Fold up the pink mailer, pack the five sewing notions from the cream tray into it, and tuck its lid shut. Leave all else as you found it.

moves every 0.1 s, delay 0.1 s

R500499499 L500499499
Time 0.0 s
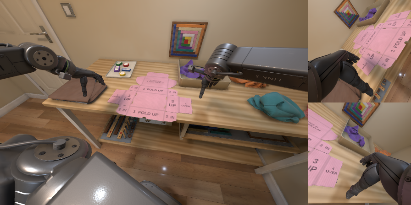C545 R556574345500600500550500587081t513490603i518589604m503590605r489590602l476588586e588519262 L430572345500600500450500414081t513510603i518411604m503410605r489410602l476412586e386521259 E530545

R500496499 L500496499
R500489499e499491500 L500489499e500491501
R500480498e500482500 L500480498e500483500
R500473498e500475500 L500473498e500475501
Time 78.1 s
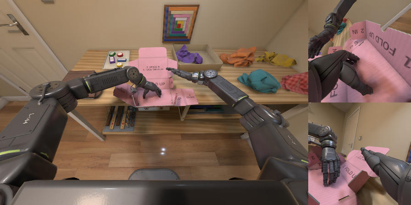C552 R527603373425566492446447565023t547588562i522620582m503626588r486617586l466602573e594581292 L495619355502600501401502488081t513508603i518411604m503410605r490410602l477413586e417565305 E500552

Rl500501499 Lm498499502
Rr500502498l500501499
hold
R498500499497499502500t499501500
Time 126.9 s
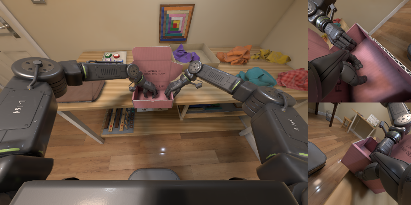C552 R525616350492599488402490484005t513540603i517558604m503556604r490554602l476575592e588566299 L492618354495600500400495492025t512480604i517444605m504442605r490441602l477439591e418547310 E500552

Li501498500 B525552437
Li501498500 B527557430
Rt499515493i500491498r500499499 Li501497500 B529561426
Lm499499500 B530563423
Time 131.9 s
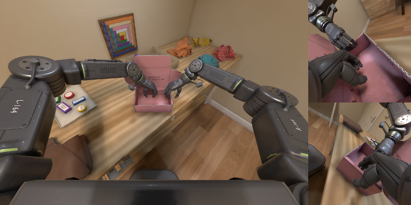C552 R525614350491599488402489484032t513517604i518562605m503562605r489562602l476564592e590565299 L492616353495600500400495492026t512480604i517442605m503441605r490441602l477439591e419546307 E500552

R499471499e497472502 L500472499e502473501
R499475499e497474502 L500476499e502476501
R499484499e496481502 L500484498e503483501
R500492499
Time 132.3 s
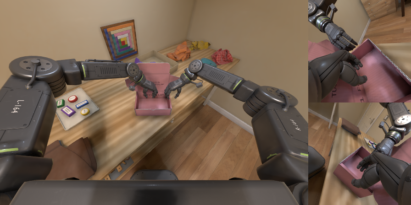C552 R525615350491599488402489484032t513517604i518562605m503562605r489562602l476564592e590566300 L492617353495600500400495492026t512480604i517442605m503441605r490441602l477439591e420546307 E500552

hold
hold
hold
L499498499
E510499
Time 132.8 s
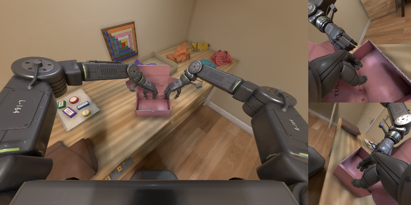C552 R525616350491599488402489484032t513517604i518562605m503562605r489562602l476564592e590566299 L492618353495600500400495492026t512480604i517442605m503441605r490441602l477439591e420546307 E500552

E535495
E567490
E591486
E594486
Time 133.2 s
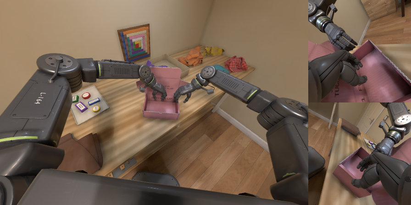C550 R550617341489599490401489505032t513517604i518562605m503562605r489562602l476564592e602566278 L518618351495600501401495513026t512480604i517442605m503441605r490441602l477439591e437547321 E512550

E574489
hold
hold
hold
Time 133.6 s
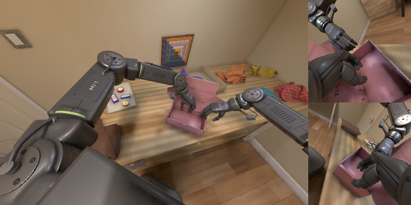C548 R576617325487599493405489529032t513517604i518562605m503562605r489562602l476564592e611567251 L548619342496600502407495537026t512480604i517442605m503441605r490441602l477439591e462548333 E526548

hold
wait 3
R505497497496506500500t500499500i500501500m500501500r500501500l501501500 L493498500499492497500t500506500i500493500m500494500r500493500l500494500
R511495495492513501500 L486496500499485495500t500512500i500488500m500488500r500488500l500488500
R516493494489518502500 L480495501499479493500t500517500i500483500m500483500r500486501l500486500
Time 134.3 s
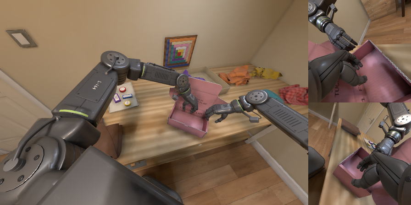C548 R577617324486599491406490533033t513517604i518562605m503562605r489563602l477564592e612567249 L547619342497600501406497534032t512483604i517438605m503438605r490438602l477436591e459546334 E527548

R517492493488520503500 L477494502499477492500t500517500i500484500m500484500r500484500l500487498
R518492493488520504500 L476495504500476492500
R518492493488519505500 L475496505500477493500
R516493494490517505500 L477497505501480494500e488469494
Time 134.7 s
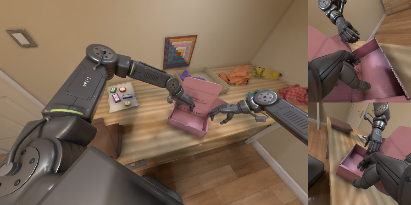C548 R583615322480596482416493554034t513516604i518563605m503563605r489563602l477565592e614566245 L541617344505600501400505508068t512501604i517420605m503421605r490420602l477421590e450538333 E527548

R513494495492514504500 L480497505501483495500e499465492
R511495495493512504500 L481498502500486497500e495479495
R512495495493512504500 L480499502500486497500e472508499
R514494494492514505500 L475499505502483496500e448539501
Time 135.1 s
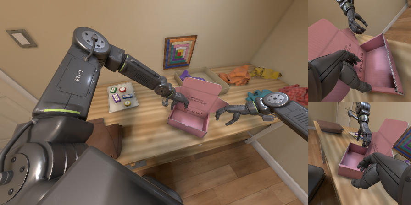C548 R587613320471593476427495568034t513516604i518563605m503563605r489563602l477565592e616565243 L534617346510599504401511489070t512502604i517420605m503420605r490419602l477421590e446531331 E527548

R516493493491517507500 L468499511504479495500e439549497
R517493493491518508500 L464497516505477495500e445542492
R519493492491519509500 L462497517505477496500e453532488
R520493491492519509500 L462498517505478497500e459524486
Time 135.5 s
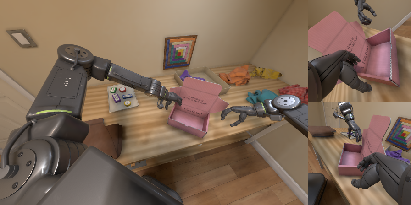C548 R593611318459587474442497581034t513516604i518563605m503563605r489563602l477565592e618564238 L524617349514599510407516467070t512502604i517420605m503420605r490419602l477421590e427546329 E527548

R520494491492519510500 L461499517505480498500e464518485
R519493491493519510500 L460499518504482499500e468512485
R516494493494516509500 L458500518503484501500e473506485
R510496495497510506500 L457500519503485502500
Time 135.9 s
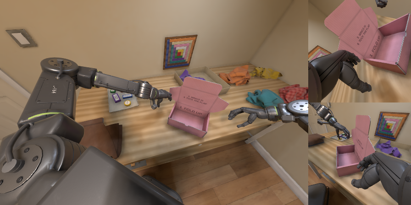C548 R599608316444579477461500592034t513516604i518563605m503563605r489563602l477565592e620564232 L511616356513598518417520447070t512502604i517420605m503420605r490419602l477421590e415550324 E527548

R504498497 L456501520503486502500
L456502523503487503500
L454503526502487504500
L452504529502487504500
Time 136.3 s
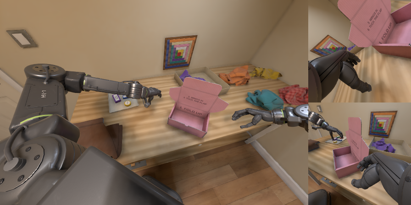C548 R601608315439577479467500594034t513516604i518563605m503563605r489563602l477565592e620565231 L496617363507597522426520435070t512502604i517420605m503420605r490419602l477421590e407552319 E527548

L450505531501487505500
L448506534501488505500e487499490
L447508536501488506500e490498492
L445508538501488507500e493498495
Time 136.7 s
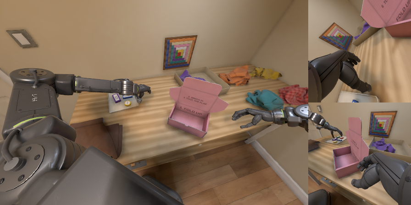C548 R601608315440577479467500594034t513516604i518563605m503563605r489563602l477565592e620565231 L479619374499597524435517426070t512502604i517420605m503420605r490419602l477421590e402552314 E527548

L445510539500489507500e498500499
L445509541500490507500e500499501
L445510542499491508500e505500504
L445509542499491508500e508502507
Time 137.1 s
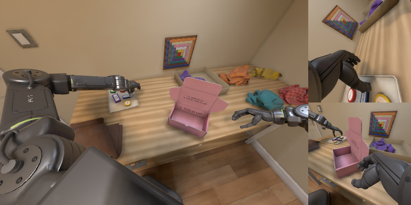C548 R601608315440577479467500594034t513516604i518563605m503563605r489563602l477565592e620565231 L461622388488597523444513418070t512502604i517420605m503420605r490419602l477421590e401551313 E527548

L445510542499492508500
L446511542499493508500
L446511543498494508500
L446511543497494509500e526511519
